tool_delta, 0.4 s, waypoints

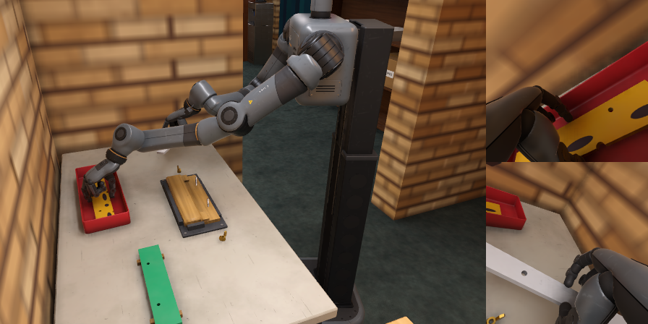R -249 596 1335, -4 100 0, -90 -4 42, 12, tips 18 27 108, 26 65 109, 6 45 63, -14 43 56. L -457 672 1046, -3 100 -3, 83 4 55, 34, tips 16 -11 124, 26 -78 125, 6 -45 64, -14 -43 57. Base. Camera 696, 0 46 89, 100 0 0

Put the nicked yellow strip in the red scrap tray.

R500500499500500500488t502515493i499486493m500500500r500500500 L500500500500500500505t500503500i500494500m500500506r500503507
